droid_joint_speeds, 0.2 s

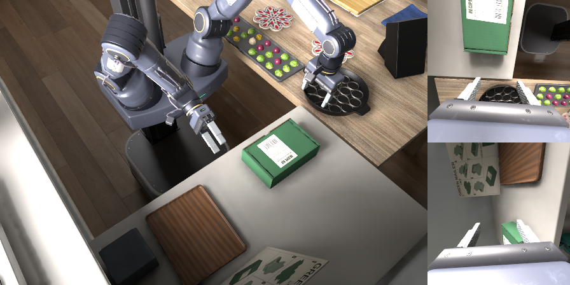R joints -19 41 12 139 39 -76 61, 464 -83 134, 94 -3 -34, -34 0 -94, 80. L joints -5 33 -8 73 -17 79 -87, 527 267 183, -9 0 -100, -100 0 9, 80. Torso joints 432. Base. Camera 957 -467 1034, -46 34 -82, 61 79 -1

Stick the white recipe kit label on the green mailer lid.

done
